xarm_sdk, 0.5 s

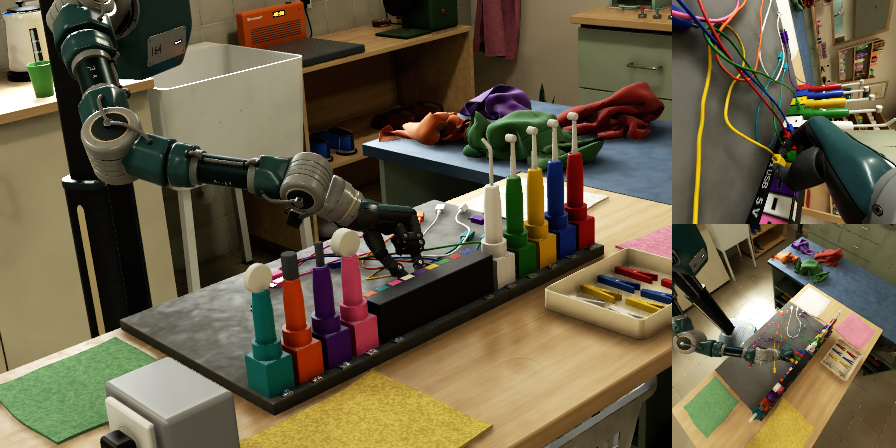R 711 -278 63, 55 -20 -81, 40 92 5, 4, tips 16 34 124, 17 60 125, 7 45 62, -10 43 56, -22 42 51. Base. Camera 1291 -1703 710, -42 84 -34, 91 41 -8
arm.set_servo_cartesian([710.9, -278.0, 62.8, 176.5, 35.6, 154.3])
arm.set_gripper_position(32)
arm.move_thumb(16.3, 33.6, 123.9)
arm.move_index(16.9, 59.8, 124.8)
arm.move_middle(6.9, 44.7, 62.4)
arm.move_ring(-10.4, 43.1, 55.7)
arm.move_little(-22.1, 41.7, 50.9)
base.move(0.0, 0.0, 0.0)

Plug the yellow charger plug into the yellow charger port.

arm.set_servo_cartesian([719.5, -282.8, 63.8, 176.4, 35.7, 154.2])
arm.set_gripper_position(0)
arm.move_thumb(18.4, 59.1, 113.4)
arm.move_index(20.6, 35.3, 113.9)
arm.move_middle(6.8, 44.5, 62.7)
arm.move_ring(-10.6, 43.4, 55.6)
arm.move_little(-21.6, 41.6, 50.8)
